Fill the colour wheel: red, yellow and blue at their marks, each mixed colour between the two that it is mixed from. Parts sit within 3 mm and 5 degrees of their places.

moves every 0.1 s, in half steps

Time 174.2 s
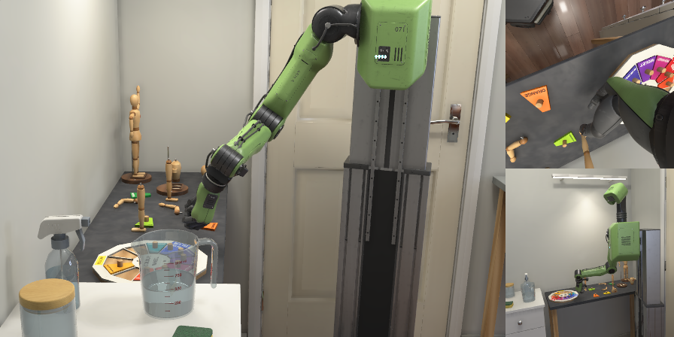C515 R456645659437544564503584446021t515521624i515572626m506543574r490540566e509588705

B500500528
R501498496 B500500542
B500500544
B500500534
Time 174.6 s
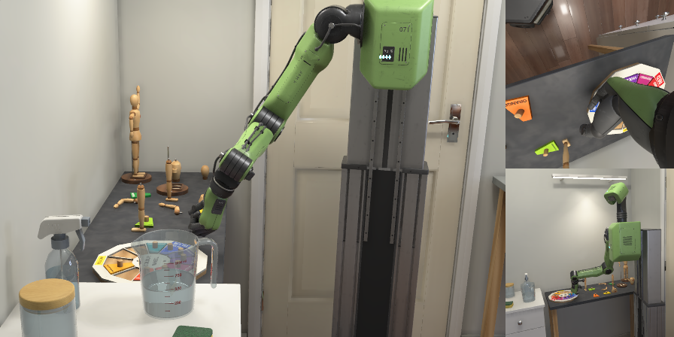C515 R462645644430544557509584446021t515521624i515572626m506543574r490540566e509588696

B500500516
R499500504
hold
hold
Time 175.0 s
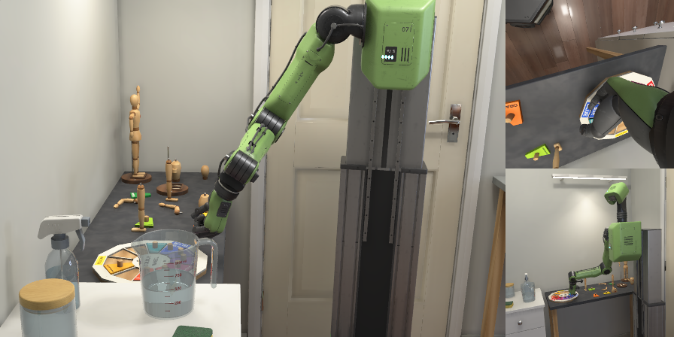C515 R463645641429544555510584446021t515521624i515572626m506543574r490540566e510588693

hold
hold
hold
hold
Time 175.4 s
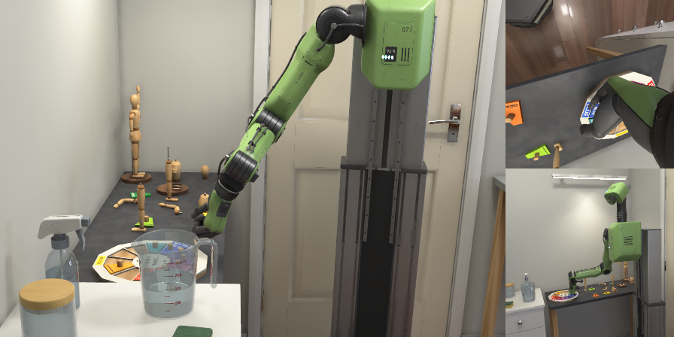C515 R463645641429544555510584446021t515521624i515572626m506543574r490540566e510588693

R503500520512488498500
R504502542526474496500
R506504566541462492500
R509502584551452488500
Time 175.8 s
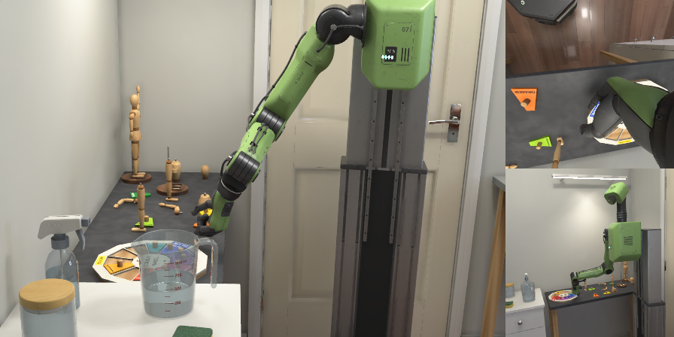C515 R464645649421537549521591465021t515521624i515572626m506543574r490540566e510587699

R510502592556446485500
R510500592558446483500
R510500592558446481500
R508498592559448479500
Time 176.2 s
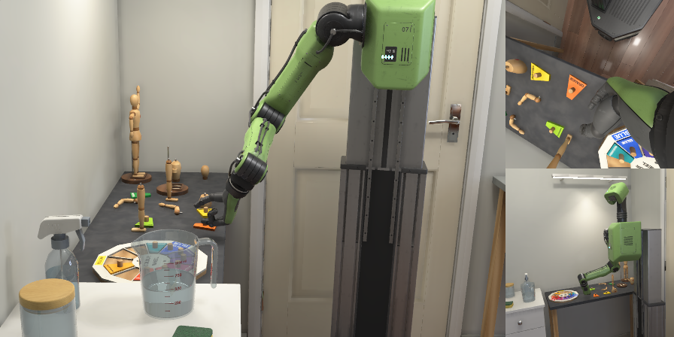C515 R466645668409532527537591518021t515521624i515572626m506543574r490540566e510585713

R508498590559448477500
R508498588558450473500
R508496588558452473500
R507496586558452471500
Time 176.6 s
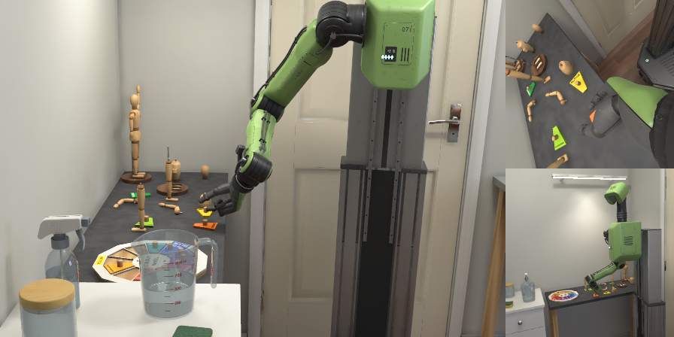C515 R468645687410542508536564568021t515521624i515572626m506543574r490540566e510579726

R507498586558452467500
R509498584557456465500
R508502578553460465500
R506506566546466469500
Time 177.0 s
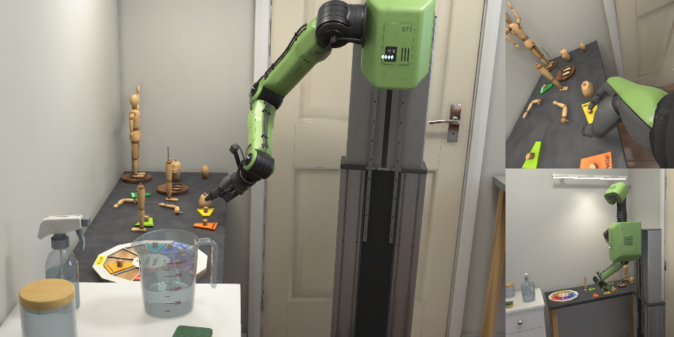C515 R470645705422563501518521596021t515521624i515572626m506543574r490540566e510571737

R503514546531478477500
R502518524516490485500
R502514510507496493500
hold
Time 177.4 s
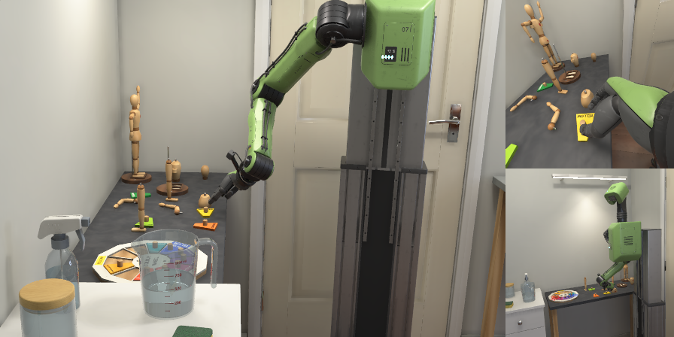C515 R470649712431572503509504600021t515521624i515572626m506543574r490540566e510570739

hold
hold
hold
R494510499502500500500t500504500i500495500
R486522500502500498500t500505500i500494500
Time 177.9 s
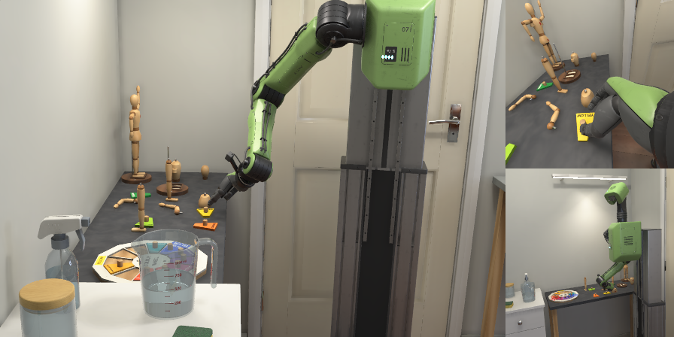C515 R469650712431572504509503600018t515523624i515570626m506543574r490540566e511571738

R482528501501500496500t500505500i500494500
R484528502501498496500t500505500i500494500
R488522500t500504500i500494500
R492514501500500498500t500504500i500494500
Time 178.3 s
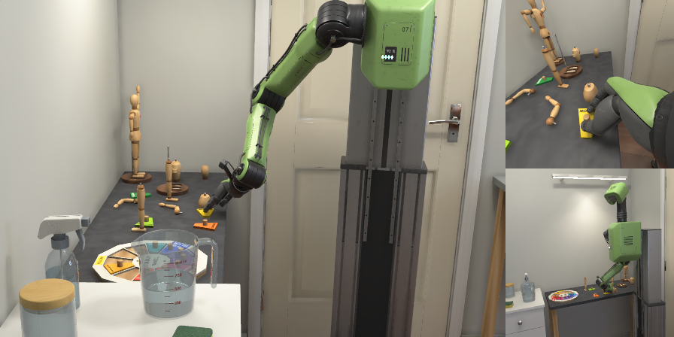C515 R466656712433574504508502600009t515529624i515563626m506543574r490540566e511573736

R496506501t500504500i501494500
Rt500504500i501494500
R500500498t500505500i501494500
Rt500501499i500497499
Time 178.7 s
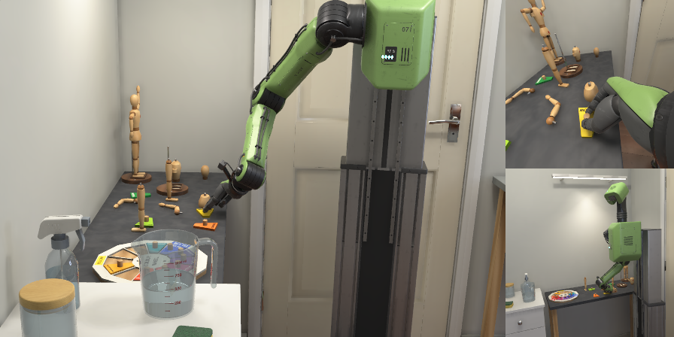C515 R466656712433574504508502600003t515532625i516558627m506543574r490540566e511574735

R500500500t500506498i501493497m500500499r500500499
Rt501511496i502489495m500500497r500500497
R500496500t501514496i502488495
R500480500501500504500m500500497r500500497
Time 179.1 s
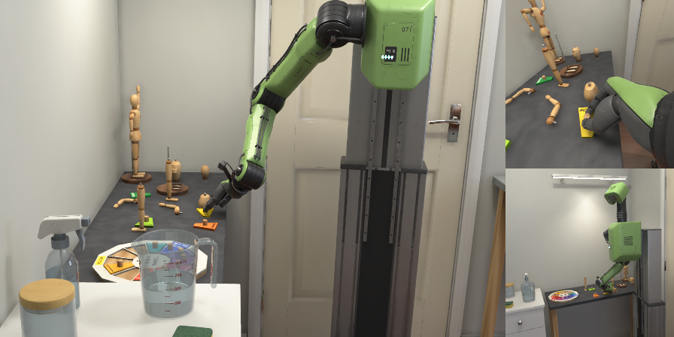C515 R466656712433574504508502600002t515533624i516556625m506543572r490540563e511574735

R500462498499500508500m500500497r500500497
R490450489487506520500m500500497
R481442481475514532500m500500497r500500497
R476452473465520538500
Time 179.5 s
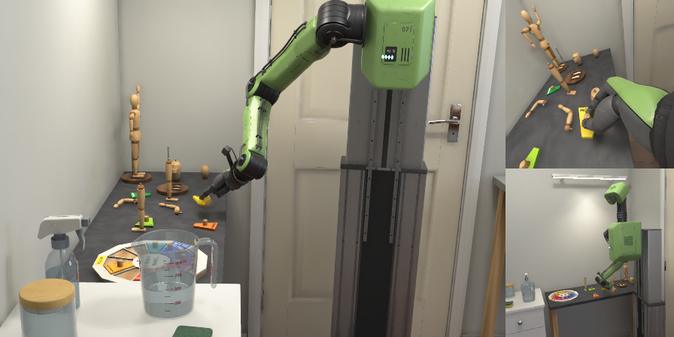C515 R463644709420561500513517598002t515533624i516556625m506544568r490540559e507568737

R471468472459524539500m500500497r500501497
R471480472457526537500
R473486472455528533500m500500497
R473490472455528533500m500500497r500501499
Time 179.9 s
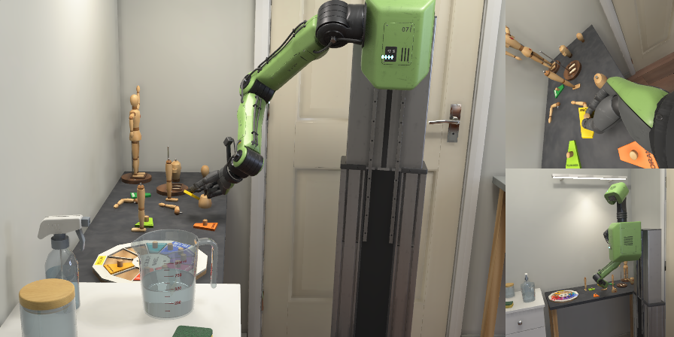C515 R456639703407537501522553582002t515533624i516556625m506544565r490541557e502567735

R476492473454528531500
R478494473452528530500
R478494473452530528500m500501499r500501499
R480496473451530526500
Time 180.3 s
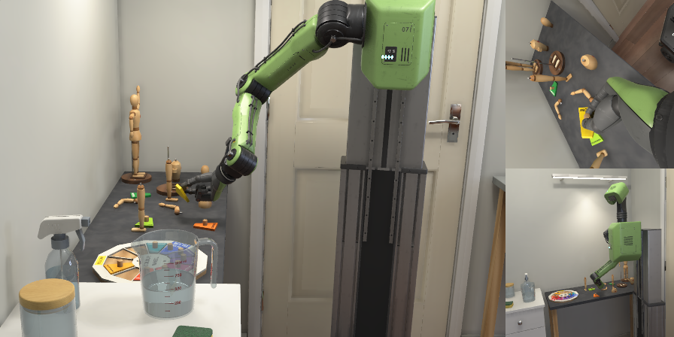C515 R451637697403518513522582552003t515533624i516557625m506544563r490542556e500566731

R482498473451530526500
R482498473451530524500
R481498471451530522500
R483500470451530522500
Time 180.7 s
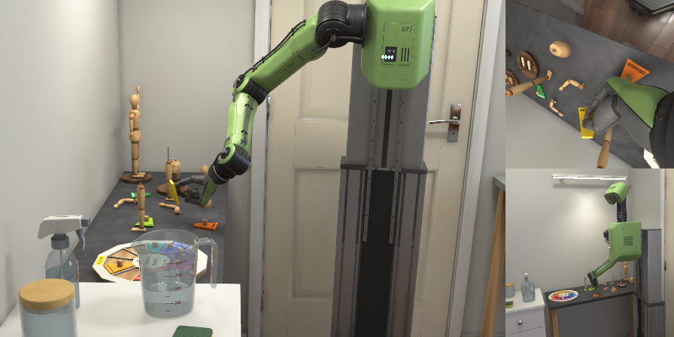C515 R446636692405509531514598514003t515533624i516557625m506545563r490543556e497566728

R485500470450532520500
R485500468448532518500
R485500468448532518500
R485500466448532516500
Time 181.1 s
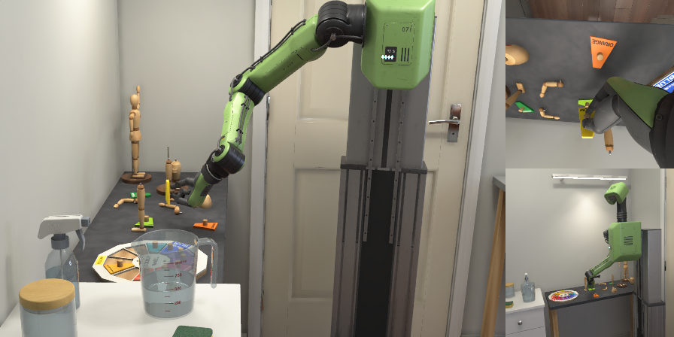C515 R443637685414512550498596474003t515533624i516557625m506545563r490543556e495566724

R486500464448530514500
R486500462448530514500
R486500462447532512500
R486500462447532510500
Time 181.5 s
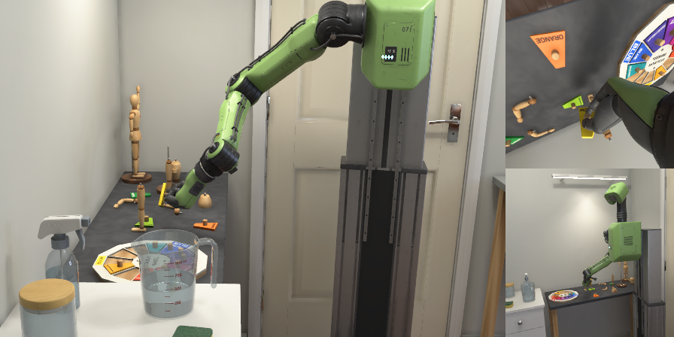C515 R440637678426526562479578441003t515533624i516557625m506545563r490543556e492565721

R486498460447532508500
R485498458447532508500
R487498455446530506500
R487498453446530504500
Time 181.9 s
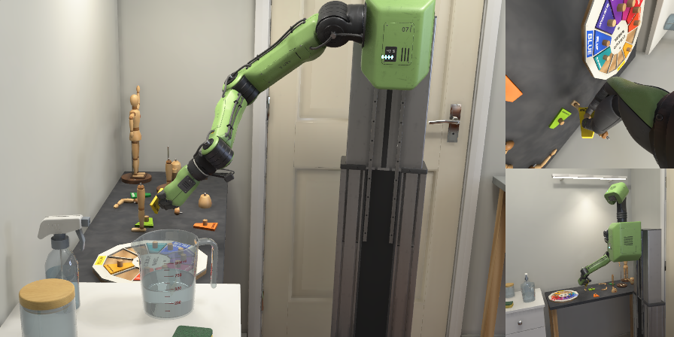C515 R438638668439548563458548423003t515533624i516557625m506545563r490543556e490564718

R485496456446530502500
R485496454445530500500
R484496452445532500500
R484496452445532498500
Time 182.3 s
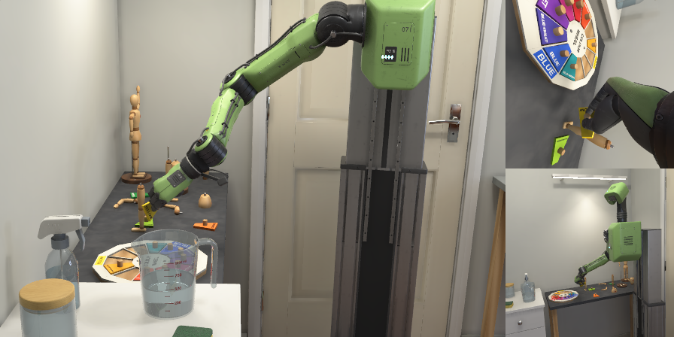C515 R435638657453572551439515422003t515533624i516557625m506545563r490543556e489564715

R482496452445530496500
R482496452444530494500
R482494452444530492500
R480494450446530492500
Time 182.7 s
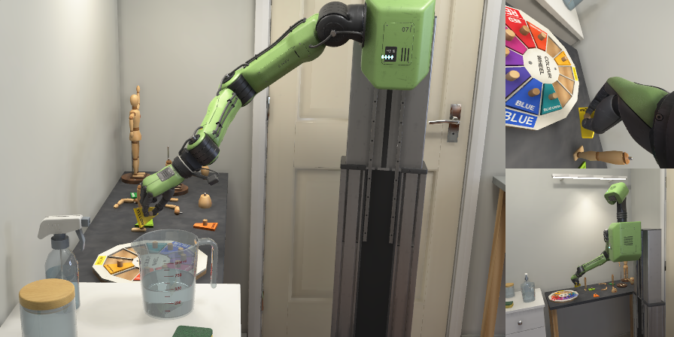C515 R432638645466590526422488438003t515533624i516557625m506545563r490543556e488564712

R478494451448530490500t503513496i502489496
R480494450448530488500
R478494451447532486500
R477494453447532486500
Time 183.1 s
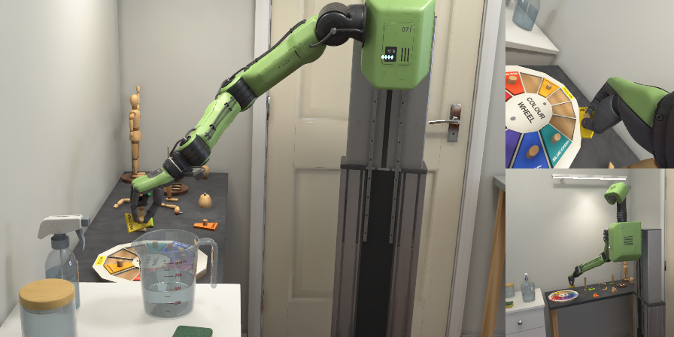C515 R427638633477597495409477466003t516533624i516557625m506545563r490543556e488567707

R477496453447530484500
R477498455447530484500
R475500455449530482500
R475504457451530481500
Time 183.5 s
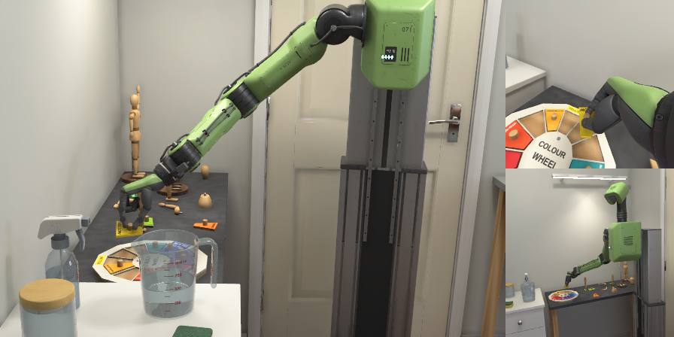C515 R423638622485591461402482497003t516533624i516557625m506545563r490543556e490570701

R476510461453528481500
R479514469459522482500
R482520476467518485500
R485526484476514488500t501513496
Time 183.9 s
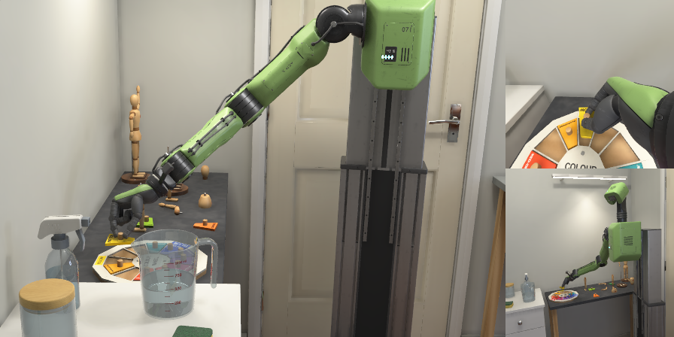C515 R419642615488578439401497516003t516533624i516557625m506545563r490543556e493574691

R490528489484508490500
R495528493493504495500
R495526497497502496500
R498522500
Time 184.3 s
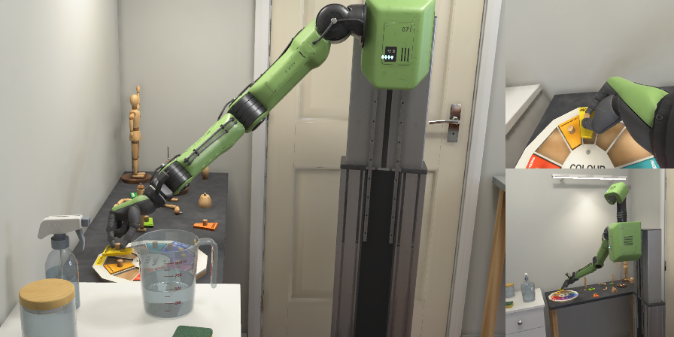C515 R417648613489575435402502519003t516533624i516557625m506545563r490543556e495576682

R500516500
R500508500
hold
R500500500
hold
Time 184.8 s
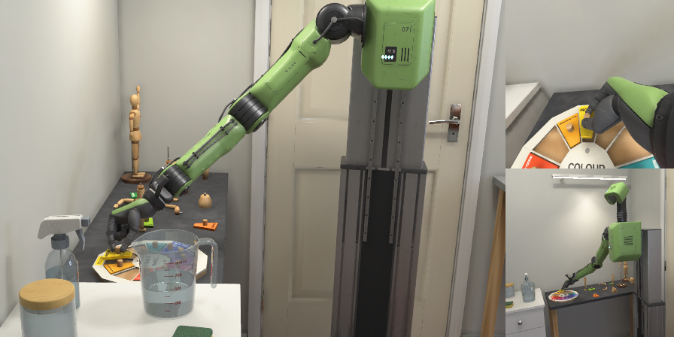C515 R417650613489575435402502519003t516533624i516557625m506545563r490543556e496576679

hold
R502500500500498502500
R502502500500496502500
R502506500500496502500
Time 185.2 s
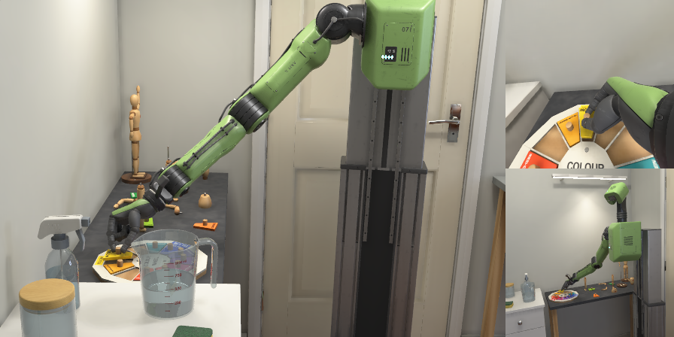C515 R418651613490575435401501517003t516533624i516557625m506545563r490543556e496576679

R500508500500496502500
R500510500
R500512500
R500512500
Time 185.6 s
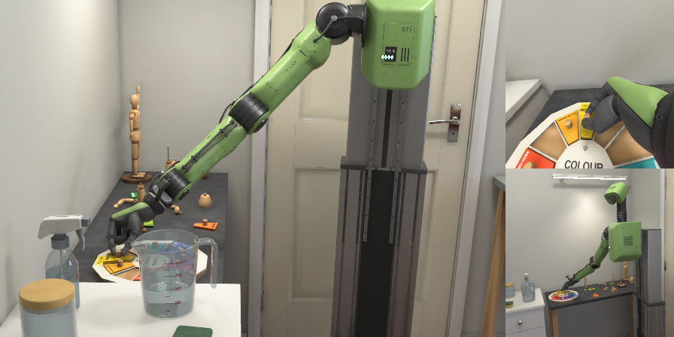C515 R418653613490575435401501516003t516533624i516557625m506545563r490543556e497576675

R500510500
R502506500
hold
hold
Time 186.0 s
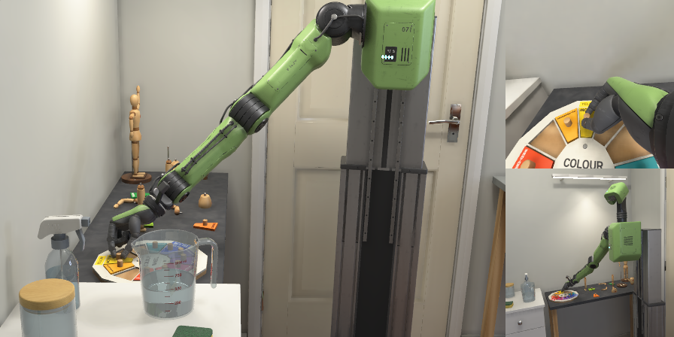C515 R418654613490575435401501516003t516533624i516557625m506545563r490543556e497575671

hold
R500500500t500507498i501494498
Rt501500500i500499500
Rt500498500i500501500
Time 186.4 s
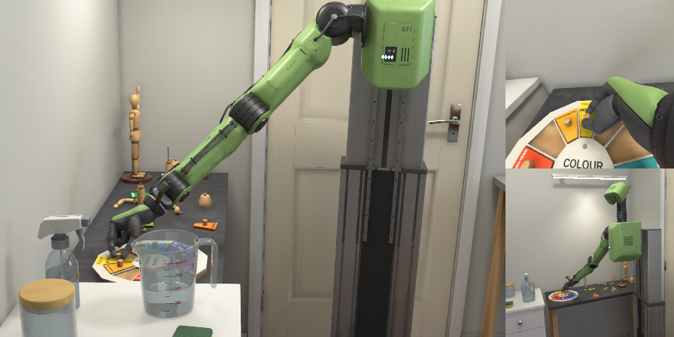C515 R418654613490575435401501516004t516532624i516558626m506545563r490543556e497575671

R500498500t500497500i500502500
Rt500497500i500504500
R500496500t500493500i499510500m500500502r500499502
R500494500t500491500i499512500m500500504r500499505
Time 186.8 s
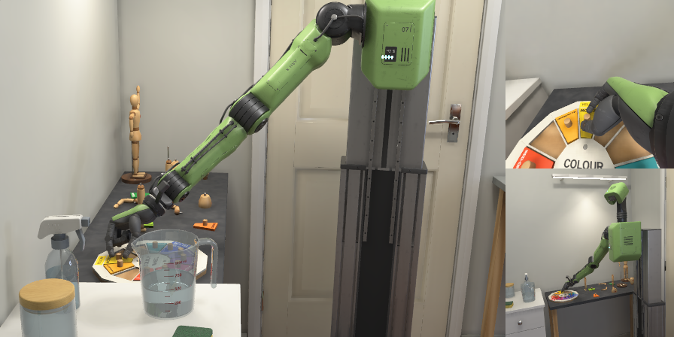C515 R418654613490575435401501516013t516526624i516565625m506545564r490542557e497575672

R500492500t499493500m500499504r500499506
R500490502m500499507r500499506
R500486502i500502500m500499507r500499505
R500482502r500499504
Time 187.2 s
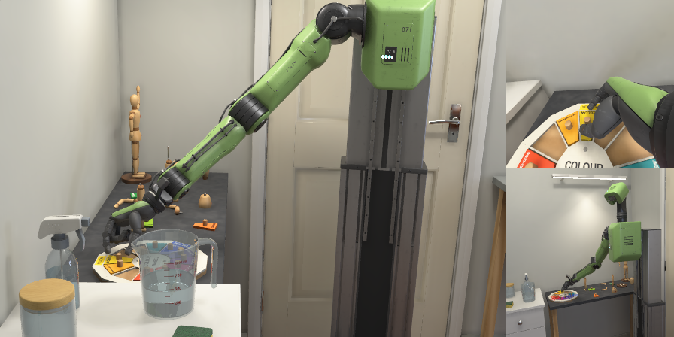C515 R418651613490575435401500516021t515521624i515572625m506543572r490541564e496576677

R503478504500498502500
R505474509498496502500m500500501
R508472515499494504500m500500501
R509472521499490504500
